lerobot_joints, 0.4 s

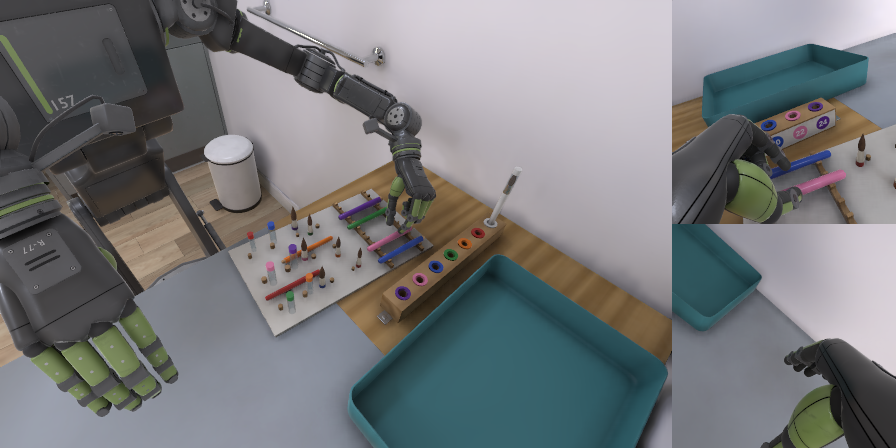R joints 73 34 -57 109 -132 99 -122, 524 -130 245, 0 0 -100, 100 0 0, 96, tips 15 -12 123, 21 106 124, 4 106 125, -13 107 122, -28 104 102. L joints 18 56 -18 84 96 -46 -15, 520 343 60, 8 -49 -87, -96 19 -19, 10, tips 15 -29 125, 15 -64 125, 6 -44 74, -10 -40 66, -21 -39 60. Torso joints 426. Base. Camera 769 -98 570, -48 49 -73, 70 71 2
{"right_j1.pos": 72.6, "right_j2.pos": 34.3, "right_j3.pos": -56.7, "right_j4.pos": 108.7, "right_j5.pos": -131.6, "right_j6.pos": 98.9, "right_j7.pos": -122.3, "right_grip.pos": 100, "right_thumb_x.pos": 14.9, "right_thumb_y.pos": -12.0, "right_thumb_z.pos": 123.1, "right_index_x.pos": 21.1, "right_index_y.pos": 105.6, "right_index_z.pos": 124.2, "right_middle_x.pos": 3.9, "right_middle_y.pos": 106.3, "right_middle_z.pos": 125.3, "right_ring_x.pos": -12.5, "right_ring_y.pos": 106.7, "right_ring_z.pos": 121.6, "right_little_x.pos": -28.2, "right_little_y.pos": 104.4, "right_little_z.pos": 102.2, "left_j1.pos": 17.9, "left_j2.pos": 56.3, "left_j3.pos": -18.4, "left_j4.pos": 84.2, "left_j5.pos": 96.2, "left_j6.pos": -46.2, "left_j7.pos": -15.4, "left_grip.pos": 10, "left_thumb_x.pos": 15.0, "left_thumb_y.pos": -29.2, "left_thumb_z.pos": 124.6, "left_index_x.pos": 15.5, "left_index_y.pos": -64.5, "left_index_z.pos": 125.4, "left_middle_x.pos": 6.3, "left_middle_y.pos": -43.9, "left_middle_z.pos": 74.4, "left_ring_x.pos": -10.1, "left_ring_y.pos": -40.2, "left_ring_z.pos": 66.3, "left_little_x.pos": -21.4, "left_little_y.pos": -39.1, "left_little_z.pos": 59.8, "t1.pos": 426.0, "forward.pos": 0.0, "left.pos": 0.0, "turn_left.pos": 0.0}

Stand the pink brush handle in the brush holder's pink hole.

{"right_j1.pos": 72.6, "right_j2.pos": 34.3, "right_j3.pos": -56.7, "right_j4.pos": 108.7, "right_j5.pos": -131.6, "right_j6.pos": 99.0, "right_j7.pos": -122.3, "right_grip.pos": 100, "right_thumb_x.pos": 14.9, "right_thumb_y.pos": -12.0, "right_thumb_z.pos": 123.1, "right_index_x.pos": 21.1, "right_index_y.pos": 105.6, "right_index_z.pos": 124.3, "right_middle_x.pos": 3.9, "right_middle_y.pos": 106.3, "right_middle_z.pos": 125.3, "right_ring_x.pos": -12.6, "right_ring_y.pos": 106.7, "right_ring_z.pos": 121.6, "right_little_x.pos": -28.2, "right_little_y.pos": 104.3, "right_little_z.pos": 102.2, "left_j1.pos": 17.5, "left_j2.pos": 53.2, "left_j3.pos": -18.6, "left_j4.pos": 79.7, "left_j5.pos": 97.2, "left_j6.pos": -46.4, "left_j7.pos": -20.7, "left_grip.pos": 1, "left_thumb_x.pos": 15.0, "left_thumb_y.pos": -35.2, "left_thumb_z.pos": 124.6, "left_index_x.pos": 15.4, "left_index_y.pos": -59.5, "left_index_z.pos": 125.4, "left_middle_x.pos": 6.3, "left_middle_y.pos": -43.9, "left_middle_z.pos": 73.7, "left_ring_x.pos": -10.2, "left_ring_y.pos": -40.3, "left_ring_z.pos": 65.6, "left_little_x.pos": -20.6, "left_little_y.pos": -39.1, "left_little_z.pos": 59.1, "t1.pos": 426.0, "forward.pos": -0.1, "left.pos": 0.1, "turn_left.pos": 0.0}
